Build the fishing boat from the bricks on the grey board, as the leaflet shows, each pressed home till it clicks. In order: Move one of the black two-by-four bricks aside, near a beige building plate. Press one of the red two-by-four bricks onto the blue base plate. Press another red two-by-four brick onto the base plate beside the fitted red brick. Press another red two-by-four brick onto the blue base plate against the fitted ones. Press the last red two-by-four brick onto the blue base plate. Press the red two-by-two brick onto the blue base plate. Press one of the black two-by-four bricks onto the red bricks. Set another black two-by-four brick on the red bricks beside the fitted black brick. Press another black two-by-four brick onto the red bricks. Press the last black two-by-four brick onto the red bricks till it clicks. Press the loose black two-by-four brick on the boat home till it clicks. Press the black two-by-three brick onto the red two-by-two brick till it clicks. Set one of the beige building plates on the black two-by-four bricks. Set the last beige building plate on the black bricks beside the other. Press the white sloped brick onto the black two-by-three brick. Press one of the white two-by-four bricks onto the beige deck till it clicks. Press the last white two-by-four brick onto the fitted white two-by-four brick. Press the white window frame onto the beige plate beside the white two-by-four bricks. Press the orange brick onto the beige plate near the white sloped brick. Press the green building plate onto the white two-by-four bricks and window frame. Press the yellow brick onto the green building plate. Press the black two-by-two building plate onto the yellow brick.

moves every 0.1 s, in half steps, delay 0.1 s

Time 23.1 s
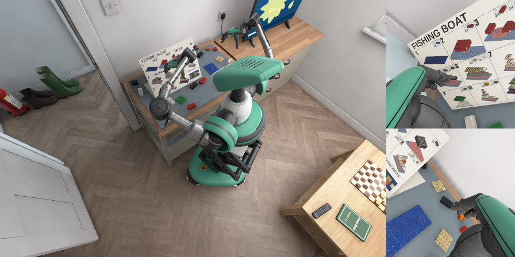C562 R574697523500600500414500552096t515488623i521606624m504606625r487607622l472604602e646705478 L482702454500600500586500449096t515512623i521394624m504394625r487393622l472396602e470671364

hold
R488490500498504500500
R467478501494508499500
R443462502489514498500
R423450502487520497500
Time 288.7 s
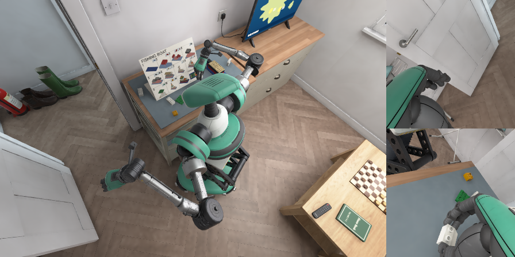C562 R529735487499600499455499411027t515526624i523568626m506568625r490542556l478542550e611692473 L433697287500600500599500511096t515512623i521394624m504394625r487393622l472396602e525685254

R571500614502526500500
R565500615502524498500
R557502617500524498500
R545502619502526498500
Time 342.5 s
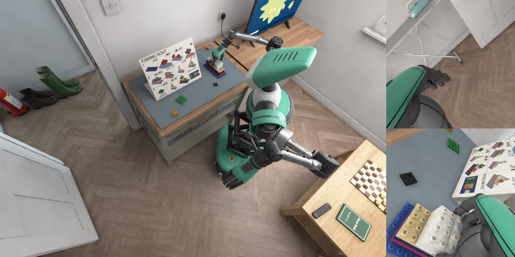C562 R558741524498600502423500437039t514510624i514583625m506545563r490543556l478542551e659702534 L559697296500600500585500552096t515512623i521394624m504394625r487393622l472396602e657685306

R502522502
hold
hold
hold
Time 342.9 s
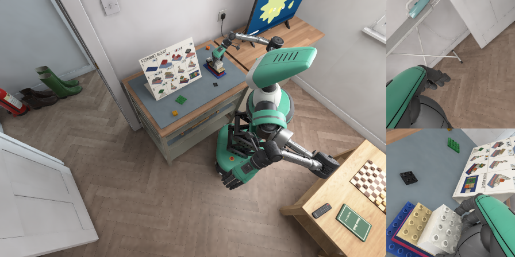C562 R558742524497600502422499437039t514510624i515583625m506545563r490543556l478542551e659702534 L559697296500600500585500552096t515512623i521394624m504394625r487393622l472396602e657685306

R502510502500500498500
R502504500500500500500
R500502500
R500500500t502516499i502484499
Rt500505500i500495500
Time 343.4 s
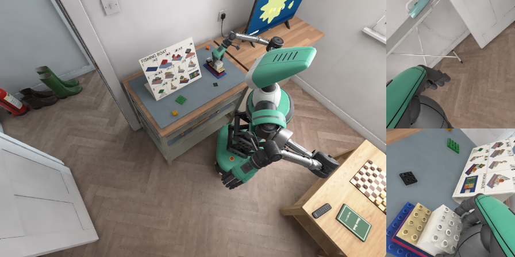C562 R558742524497600502422499437042t514508624i515585625m506545563r490543556l478542551e659702534 L559697296500600500585500552096t515512623i521394624m504394625r487393622l472396602e657685306

Rt500499500i500501500
Rt500499500i500501500
Rt500499500i500502500
Rt500498500i500502500
Rt500495500i500505500m500500502r500499501l500499501
Rm500500503r500499502l500498504
Rm500499509r500498506l500499503
Rt501499500m500499507r500499504l501499505
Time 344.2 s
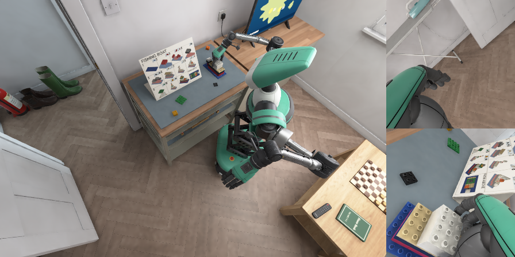C562 R558742524497600502422499437049t514504624i515590625m506544565r490542557l478540554e659702534 L559697296500600500585500552096t515512623i521394624m504394625r487393622l472396602e657685306

R500498500m500498509l501499504
R500488500m500500505r500498503l501499504
R500472500m500501502r500498503l500500502
R500448500r500499503l500500502
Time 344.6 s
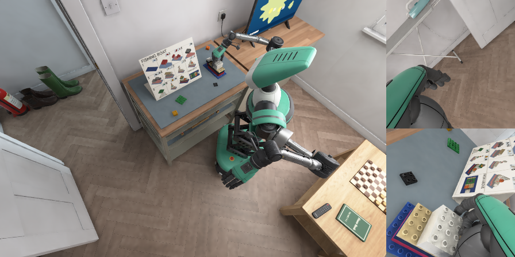C562 R558740524497600502422499437048t515503624i515590625m506543575r490540563l479539558e659702534 L559697296500600500585500552096t515512623i521394624m504394625r487393622l472396602e657685306

R500432498m500500499
R500452498r500501501
R500482500r500501501
Rr500501501
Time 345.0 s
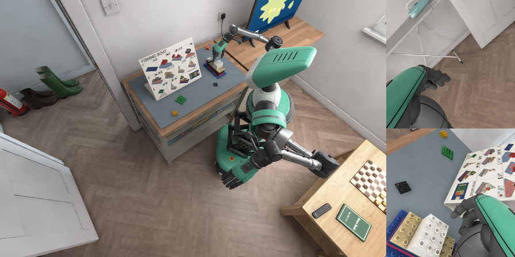C562 R558730524497600502422499437049t515503624i515590625m506543574r490540565l478539560e657702535 L559697296500600500585500552096t515512623i521394624m504394625r487393622l472396602e657685306

hold
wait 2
Ri501501500m500500501
Rt500496501i503505501m499501512
Rt500491500i505510500m498513534
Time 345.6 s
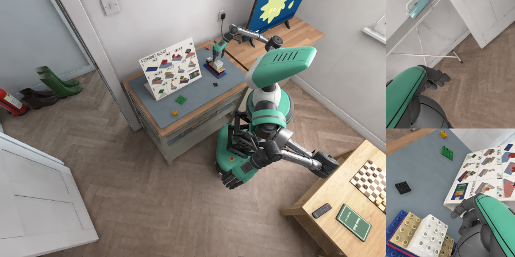C562 R558730524498600502422499437053t515500625i517594626m506543582r490540566l479539560e657702535 L559697296500600500585500552096t515512623i521394624m504394625r487393622l472396602e657685306

Rt500487499i506512499m499544547
Rt500489498i506509498m501557536
Ri504506499m502543514
Rm502524501
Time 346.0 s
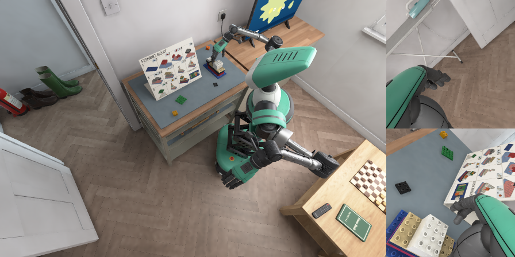C562 R558730524498600502422499437096t515489623i523605624m506596626r490540566l479539560e657702535 L559697296500600500585500552096t515512623i521394624m504394625r487393622l472396602e657685306

hold
Rm500505500
hold
R499500506500502500500t500508501i500493501m500496500
R495500527500510500500t500514501i500487501m500490500e498506500
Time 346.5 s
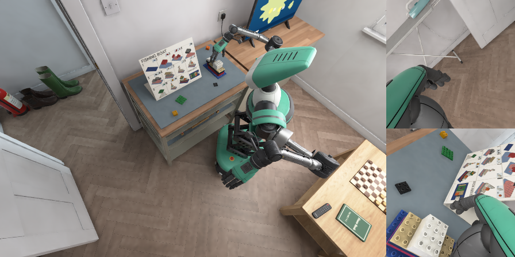C562 R558730524498600502422499437096t515490623i524604625m506605625r490540566l479539560e657702535 L559697296500600500585500552096t515512623i521394624m504394625r487393622l472396602e657685306

R492500551500520500500t500515501i500486501m500488500
R487500576498530498500t500513500i500488500m500488500
R483498595498536498500t500513500i500488500m500488500
R480500608500542500500t500507500i500488500m500488500
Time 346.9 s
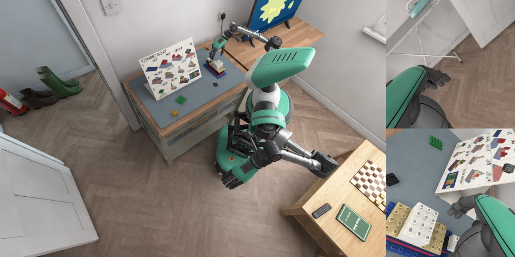C562 R556730537499600501413499451069t515506624i523588625m506591625r490540566l479539560e655701536 L559697296500600500585500552096t515512623i521394624m504394625r487393622l472396602e657685306

R477500617502546500500t500506500i500495500m500489500
R478500619500546500500t500504500i500496500m500495500
R478504619500546500500t500501500i500499500m500500499e464500514
R480510619500546500500t500507499i500495499m500498499r500500499l500500499
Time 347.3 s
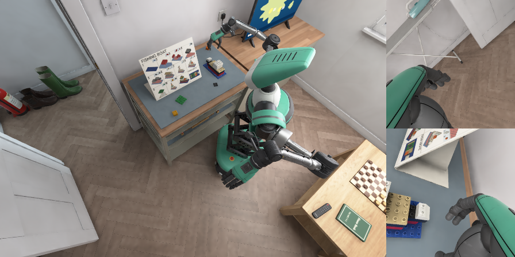C562 R551730562499600500402499482051t515514624i523579625m506580625r490540566l479539560e649700538 L559697296500600500585500552096t515512623i521394624m504394625r487393622l472396602e657685306

R480518612500546500500t500501500i500499500m500498500r500500501l501500500
R480532602502544500500t500505500i500497500m500496500r499500500l500500499
R485544583502538500500t500498501i500502501m500500501r500500501l501500500
R491548553502530500500t500498500i500501500
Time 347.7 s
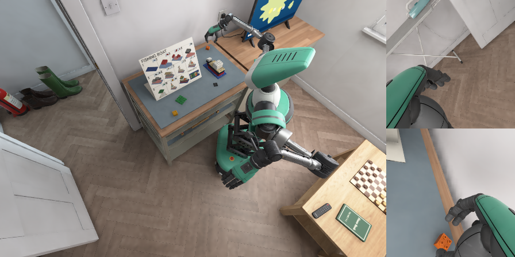C562 R546735585500600499401500515044t515518624i523576625m506577625r490540566l479539559e640700540 L559697296500600500585500552096t515512623i521394624m504394625r487393622l472396602e657685306

R495542527502522500500m500501500
R498524511
hold
hold
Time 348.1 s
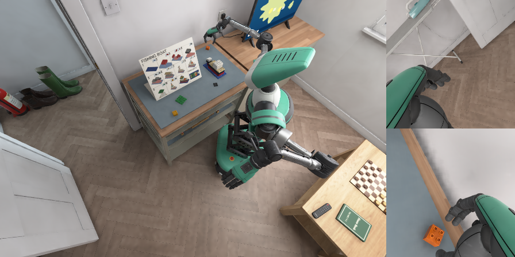C562 R545743590500600499404500528048t515515624i523578625m506578625r490540566l479539560e640700541 L559697296500600500585500552096t515512623i521394624m504394625r487393622l472396602e657685306

R493510497500504502500
R487524499500506502500
R487534499502504500500
R489538498502504500500
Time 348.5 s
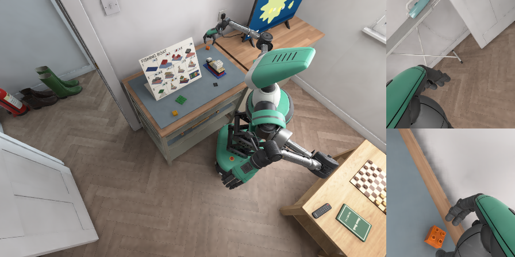C562 R544746590499600500405499530048t515515624i523578625m506578625r490540566l479539560e639700541 L559697296500600500585500552096t515512623i521394624m504394625r487393622l472396602e657685306

R496536499
R500532500
R502522500
R500512500
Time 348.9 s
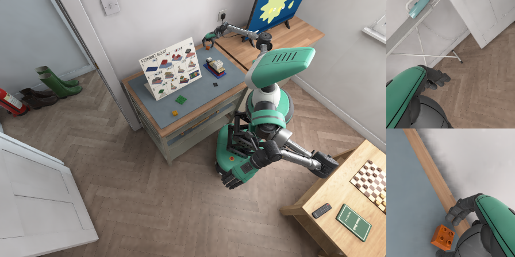C562 R543754590500600500405500532048t515515624i523578625m506578625r490540566l479539560e639700541 L559697296500600500585500552096t515512623i521394624m504394625r487393622l472396602e657685306

R500504500
hold
hold
Rt500503500i500498500m500497500
Rt500509500i500492500m500492500
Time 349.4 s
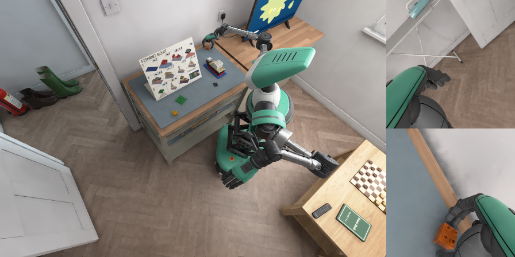C562 R543755590500600500405499532047t515516624i523578625m506578625r490540566l479539560e639700541 L559697296500600500585500552096t515512623i521394624m504394625r487393622l472396602e657685306

Rt500512500i500488500m500488500
Rt500511500i500488500m500488500
Rt500510500i500490500m500490500
Rt500501499i500500499m500500499
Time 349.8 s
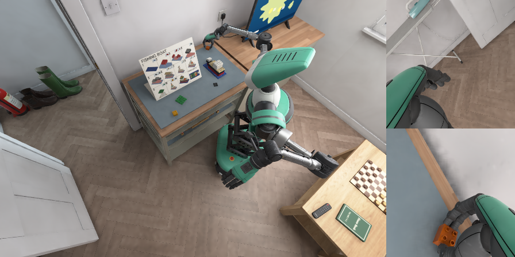C562 R543754590499600500405499532028t515524625i524566626m507567626r490540566l479539560e639700541 L559697296500600500585500552096t515512623i521394624m504394625r487393622l472396602e657685306

Rt501507498i499499499m500499498r500500498l500500499
Rt501512496i499496498m499496497r500500497l500500497
R500498500t501512497
R500492500t501512497i499493498m500493498r500500497l501500497
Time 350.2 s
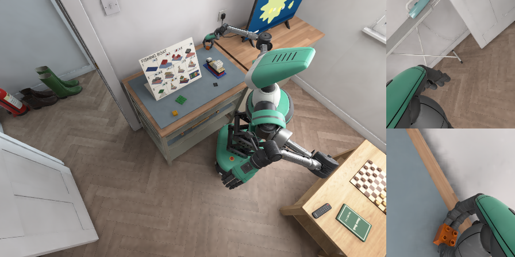C562 R543754590500600500405500532027t515526624i524568625m506568625r490540563l479539557e639700541 L559697296500600500585500552096t515512623i521394624m504394625r487393622l472396602e657685306

R500482500r500500497
R500466500l500500498
R500454500r500500497l500500498
R500466500
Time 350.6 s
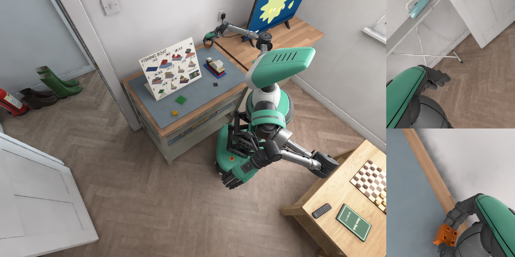C562 R543748590499600501405499532027t515525624i523567625m507567625r491540560l479539555e639700541 L559697296500600500585500552096t515512623i521394624m504394625r487393622l472396602e657685306

Rr499500497l500501498
hold
hold
Rr500501499l500501499
R502496498
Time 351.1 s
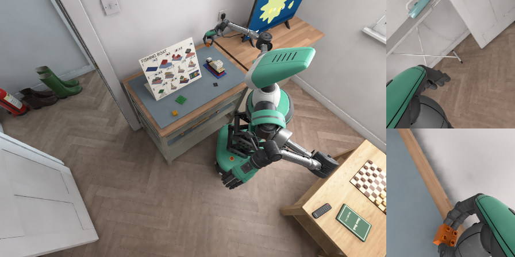C562 R543747590500600500405499532027t515525624i523567625m507567625r490540558l478540552e639700541 L559697296500600500585500552096t515512623i521394624m504394625r487393622l472396602e657685306

R502476489500492500500
R504456479500484500500r500501499l500501499
R508444451498468500500
R514442421498454500500e527504494
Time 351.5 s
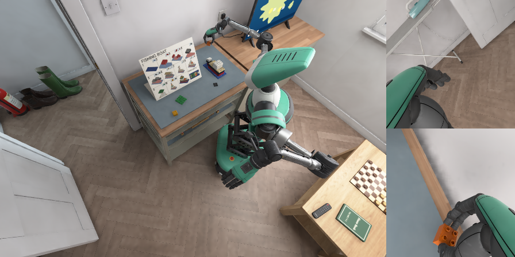C562 R544739584499600500402499519027t515525624i523567625m507567625r490541556l478542551e641699540 L559697296500600500585500552096t515512623i521394624m504394625r487393622l472396602e657685306

R519456394500446500500r500502499e537506490
R523476377500440500500e537508490
R526492370498438498500
R524498370498438498500
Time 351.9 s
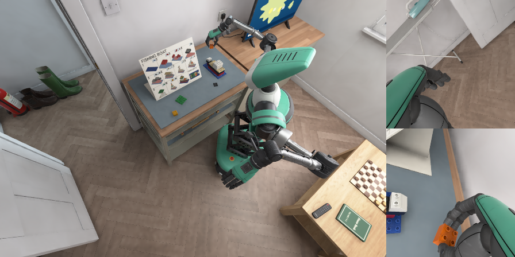C562 R549733560499600501403499477027t515525624i523567625m507567625r490543556l478542551e649701538 L559697296500600500585500552096t515512623i521394624m504394625r487393622l472396602e657685306

R521500377498442498500
R520502388498448498500
R515514417498458498500
R510526451498468498500
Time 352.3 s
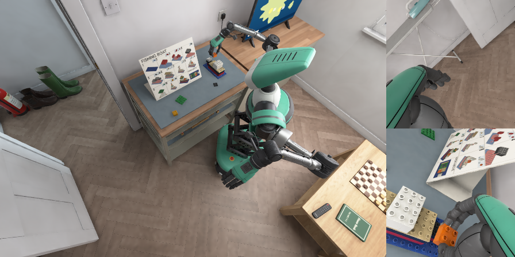C562 R553734537500600501418500443027t515525624i523567625m507567625r490543556l478542551e652701537 L559697296500600500585500552096t515512623i521394624m504394625r487393622l472396602e657685306

R505520476498482498500
hold
hold
R500500500
R498502500500500498500t501516496i500492498m499492497r499500501
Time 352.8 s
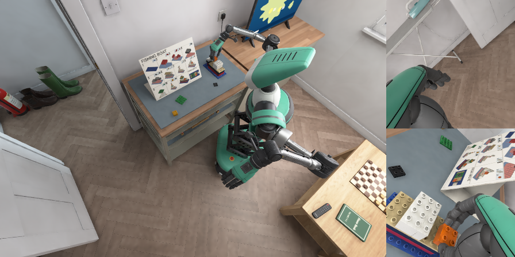C562 R554736534500600500423500436027t515525624i523567625m507567625r490543556l478542551e652701537 L559697296500600500585500552096t515512623i521394624m504394625r487393622l472396602e657685306

R494504501497500486500t502528491i499486496m499486495l501500501
R490508502497500476500t504537485i498481494m499482492
R490514502498500482500
R496518501t504537484i497481494m499481492r500500499l500500499
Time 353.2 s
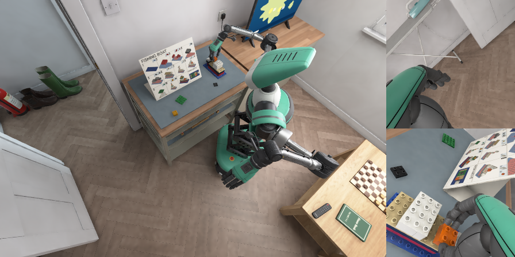C562 R553738534511599498424508436026t515526624i524566625m507567625r489543557l478542552e645700539 L559697296500600500585500552096t515512623i521394624m504394625r487393622l472396602e657685306

R502516500
R502512500
R500508500
R500504500
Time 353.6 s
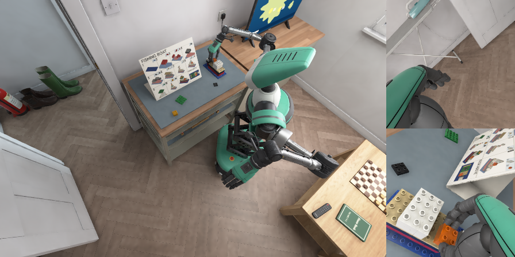C562 R553741534512599498424508436025t515527624i524567625m507567625r490543556l478542551e646700539 L559697296500600500585500552096t515512623i521394624m504394625r487393622l472396602e657685306

hold
hold
R504504499
R506504501
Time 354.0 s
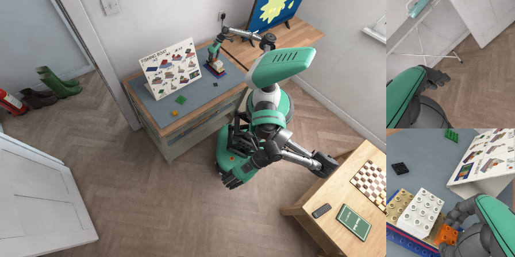C562 R553741534512599498423508436025t515527624i524567625m507567625r490543556l478542551e646700539 L559697296500600500585500552096t515512623i521394624m504394625r487393622l472396602e657685306

R508504500
R510504500
R508502500501500506500
R508502500502500510500
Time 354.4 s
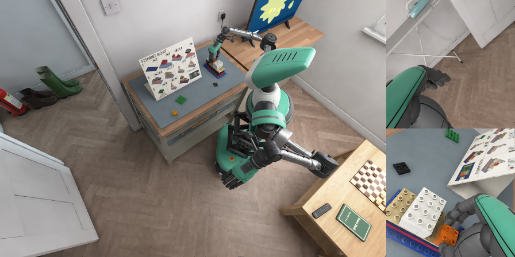C562 R554741534511599499423508436025t515527624i523567625m507567625r490543556l478542551e648700538 L559697296500600500585500552096t515512623i521394624m504394625r487393622l472396602e657685306

R508504500501500514500e527510490
R506508501501500514500
R504516499
R502524500
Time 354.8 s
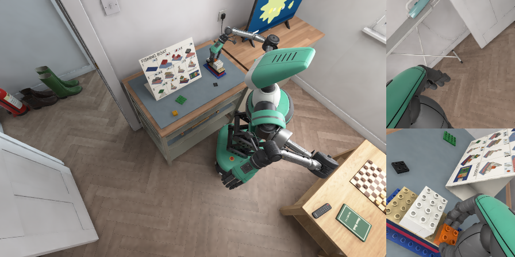C562 R555741534501600500423501436025t515527624i523567625m507567625r490543556l478542551e653701537 L559697296500600500585500552096t515512623i521394624m504394625r487393622l472396602e657685306

R502530502
R502532500
R504532501
hold
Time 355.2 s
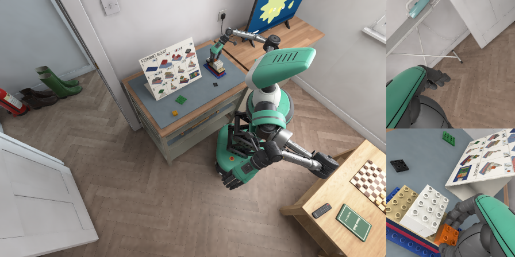C562 R555743534500600500423500437025t514526624i523566625m507566624r490543556l478542551e653701537 L559697295500600500585500552096t515512623i521394624m504394625r487393622l472396602e657685306

hold
R502518502500500498500
R502508500500500500500
R500502500
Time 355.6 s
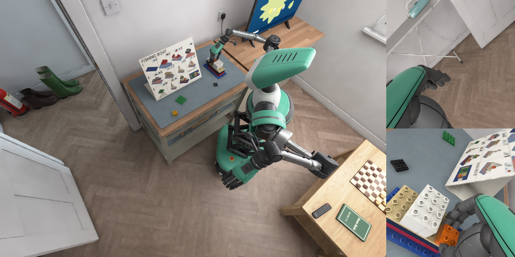C562 R555742534499600500423500437025t514526624i523566625m507566624r490543556l478542551e653701536 L559697296500600500585500552096t515512623i521394624m504394625r487393622l472396602e657686306

R500500500t504529490i498486496m499486496
Rt501510498i499495499m500495499
Rt500499500i500501500m500500499
Rt500499500m500501500
Rt500499500i500502500m500502500
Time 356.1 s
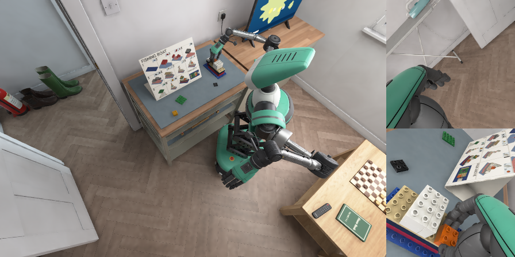C562 R555742534500600500423500437029t514524624i523567625m507567624r490543556l478542551e653701536 L559697296500600500585500552096t515512623i521394624m504394625r487393622l472396602e657686306

Rt500499500i500502500m500502500
Rt500496500i500504500m500504500
hold
R500498500i500502500m500501500r500499502l500499502
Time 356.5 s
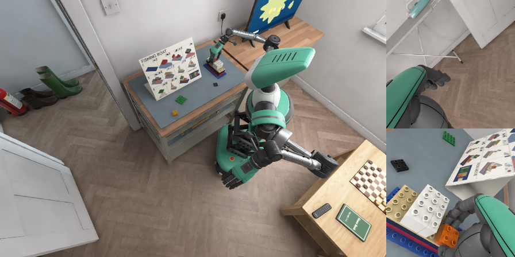C562 R555743534500600500423500437036t514520624i523571625m507572625r490543556l478542551e653701536 L559697296500600500585500552096t515512623i521394624m504394625r487393622l472396602e657686306

R500488500t501500500r500499504l500499503
R500472500t501501500m500500501r501497505l501498506
R500446500r500499506l501499504
R500428498r500500504l500500503
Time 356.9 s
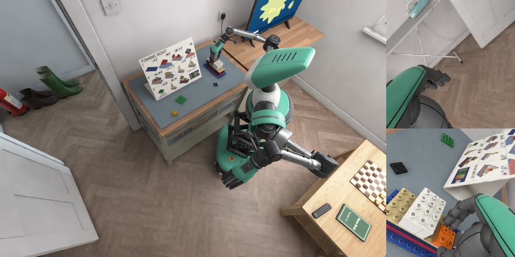C562 R555734534500600500423500437037t515520624i523572625m507572626r490540562l478540556e653701537 L559697296500600500585500552096t515512623i521394624m504394625r487393622l472396602e657686306

R500448498t500501500r500501503l500500502
Rr500500502
Rr500500502l501500501
Rl501500501
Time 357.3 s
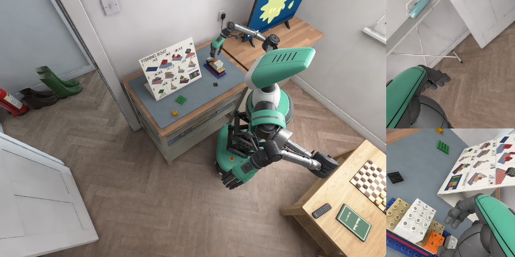C562 R555730534500600500423500437036t515521624i523572625m507572626r490541565l478540558e652701537 L559697296500600500585500552096t515512623i521394624m504394625r487393622l472396602e657686306

Rr500499501
Rl500499501
Rt500499500i500502500m499500499
Rt500492502i499510502m499491495
Rt500480502i496522502m498476477
Rt500473500i495527499m500475462
